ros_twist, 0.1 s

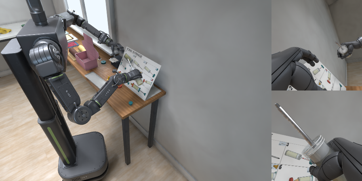R 542 -41 1098, 49 55 -68, 83 -5 56, 0, tips 14 30 102, 17 47 103, 4 35 98, -11 42 101, -23 55 91. L 458 198 1151, 14 -67 -73, -71 44 -55, 65, tips 12 0 105, 20 -78 105, 5 -78 105, -9 -34 55, -18 -33 50. Base. Camera 283 -918 1725, 21 74 -64, 96 -27 0

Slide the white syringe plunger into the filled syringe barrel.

right_twist: {linear: {x: -0.014, y: 0.002, z: -0.005}, angular: {x: -0.08, y: 0.30, z: 0.23}}
right_gripper: {position: 0.000}
right_thumb: {thumb_x: 0.000, thumb_y: 0.000, thumb_z: 0.000}
right_index: {index_x: 0.000, index_y: 0.000, index_z: 0.000}
right_middle: {middle_x: 0.000, middle_y: 0.000, middle_z: 0.000}
right_ring: {ring_x: 0.000, ring_y: 0.000, ring_z: 0.000}
right_little: {little_x: 0.000, little_y: 0.000, little_z: 0.000}
left_twist: {linear: {x: -0.008, y: 0.175, z: -0.049}, angular: {x: 0.80, y: -0.84, z: -0.46}}
left_gripper: {position: 0.065}
left_thumb: {thumb_x: 0.000, thumb_y: 0.000, thumb_z: 0.000}
left_index: {index_x: 0.000, index_y: 0.000, index_z: 0.000}
left_middle: {middle_x: 0.000, middle_y: 0.000, middle_z: 0.000}
left_ring: {ring_x: 0.000, ring_y: 0.000, ring_z: 0.000}
left_little: {little_x: 0.000, little_y: 0.000, little_z: 0.000}
cmd_vel: {linear: {x: 0.000, y: 0.000}, angular: {z: 0.00}}
